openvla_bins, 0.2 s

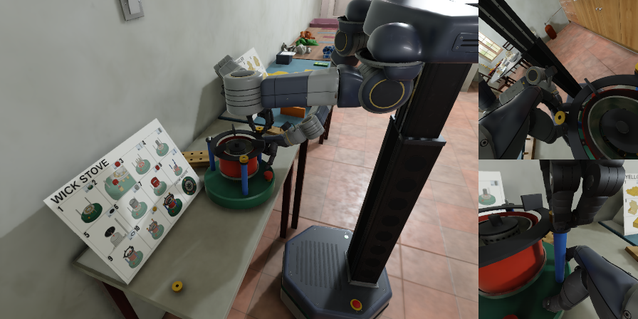R 79 3 1051, -48 85 23, -60 -50 62, 77, tips 16 1 124, 23 92 126, 7 93 125, -10 41 66, -21 39 59. L 74 -113 975, 5 80 60, -96 -13 25, 21, tips 16 -28 124, 23 -64 126, 6 -64 125, -10 -42 57, -22 -41 52. Base. Camera 700, -4 -80 -59

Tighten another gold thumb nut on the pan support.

128 128 128 128 128 128 207 128 128 128 128 128 128 128 128 128 128 128 128 128 128 128 128 128 128 128 131 130 16 128 128 128 128 128 128 128 128 128 128 128 128 128 128 128 128 128 128
